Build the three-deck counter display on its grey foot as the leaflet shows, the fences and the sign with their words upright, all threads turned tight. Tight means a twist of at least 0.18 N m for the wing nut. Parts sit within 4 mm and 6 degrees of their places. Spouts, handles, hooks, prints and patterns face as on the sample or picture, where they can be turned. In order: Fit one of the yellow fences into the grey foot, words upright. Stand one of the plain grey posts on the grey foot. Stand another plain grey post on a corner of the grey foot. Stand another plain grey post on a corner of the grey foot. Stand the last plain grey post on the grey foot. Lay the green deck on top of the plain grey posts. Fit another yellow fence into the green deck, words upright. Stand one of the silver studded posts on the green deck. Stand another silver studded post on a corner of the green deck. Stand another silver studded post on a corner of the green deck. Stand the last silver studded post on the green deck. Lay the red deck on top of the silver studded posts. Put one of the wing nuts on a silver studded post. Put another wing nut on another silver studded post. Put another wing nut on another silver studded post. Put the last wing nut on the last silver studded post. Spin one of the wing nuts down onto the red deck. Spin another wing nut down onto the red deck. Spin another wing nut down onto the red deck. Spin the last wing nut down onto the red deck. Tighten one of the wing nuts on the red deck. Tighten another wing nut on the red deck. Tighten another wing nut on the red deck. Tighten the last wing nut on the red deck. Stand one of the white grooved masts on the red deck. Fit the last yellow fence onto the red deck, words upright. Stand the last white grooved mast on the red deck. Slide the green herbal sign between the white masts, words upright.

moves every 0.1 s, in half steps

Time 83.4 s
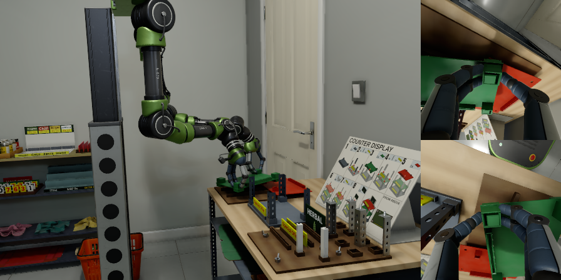C508 R526596618504600500448502585023t500481645i512521646m488521646e450527577 L556595673515597481585497552023t500522645i512482646m488482646e448526685

R484504531503546500500 L568500476502546499500
R487510531503542500500 L560504475502542499500
R488516530503538500500 L548510477502538499500
R489520524502530499500 L535516482502528499500
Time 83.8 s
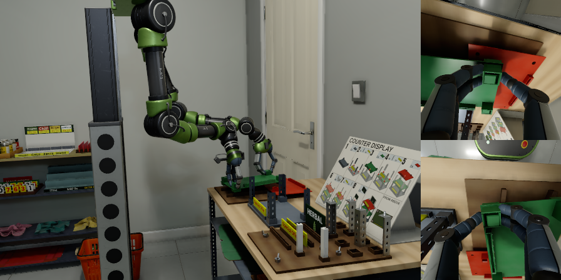C508 R524598623504600501471500596023t500481645i512521646m488521646e455527581 L567596669510597479596497529023t500522645i512482646m488482646e460523684

R491520518500520500500 L520518486502520499500
R493514508500510500500 L509512492
L502504496
R497500500
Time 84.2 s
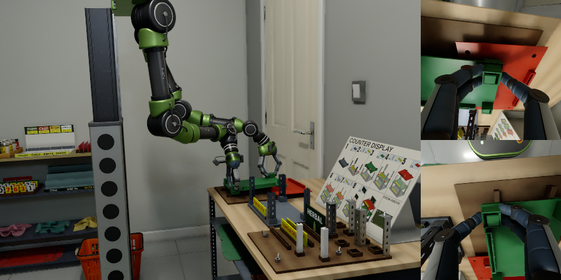C508 R524601626505600501480500598023t500481645i512521646m488521646e457527584 L570598667508597479598496520023t500522645i512482646m488482646e465521684

hold
Rt500520492
hold
R497500500t500510497i500491498m500492498 L497500500t500489496i500508497m500509497
Rt500501500i500499500m500499500 Lt500501500i500501500m500501500
Rt500499500i500502500m500502500 Lt500502500i500498500m500499500
Rt500498500i500503500m500503500 Lt500502500i500497500m500497500
